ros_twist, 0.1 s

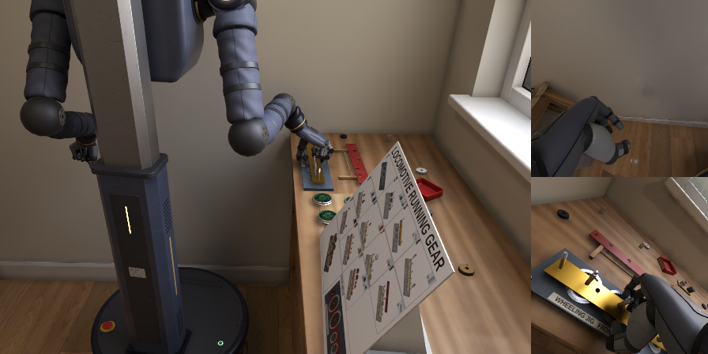R 250 -437 774, -1 0 -100, 17 -99 0, 25, tips 16 19 107, 16 75 108, 7 43 73, -10 41 63, -22 39 57. L 204 317 706, 0 0 -100, -70 -72 0, 10, tips 15 -29 124, 15 -64 126, 6 -44 74, -10 -40 66, -22 -39 59. Base. Camera -1017 -492 1418, 86 14 -49, 17 -99 1

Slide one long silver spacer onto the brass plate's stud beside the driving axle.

right_twist: {linear: {x: 0.000, y: 0.000, z: 0.000}, angular: {x: 0.00, y: 0.00, z: 0.00}}
right_gripper: {position: 0.025}
right_thumb: {thumb_x: 0.000, thumb_y: 0.000, thumb_z: 0.000}
right_index: {index_x: 0.000, index_y: 0.000, index_z: 0.000}
right_middle: {middle_x: 0.000, middle_y: 0.000, middle_z: 0.000}
right_ring: {ring_x: 0.000, ring_y: 0.014, ring_z: 0.012}
right_little: {little_x: 0.000, little_y: 0.000, little_z: 0.000}
left_twist: {linear: {x: 0.000, y: 0.000, z: 0.000}, angular: {x: 0.00, y: 0.00, z: 0.00}}
left_gripper: {position: 0.010}
left_thumb: {thumb_x: 0.000, thumb_y: 0.000, thumb_z: 0.000}
left_index: {index_x: 0.000, index_y: 0.000, index_z: 0.000}
left_middle: {middle_x: 0.000, middle_y: 0.000, middle_z: 0.000}
left_ring: {ring_x: 0.000, ring_y: 0.000, ring_z: 0.000}
left_little: {little_x: 0.000, little_y: 0.000, little_z: 0.000}
cmd_vel: {linear: {x: 0.000, y: 0.000}, angular: {z: 0.00}}
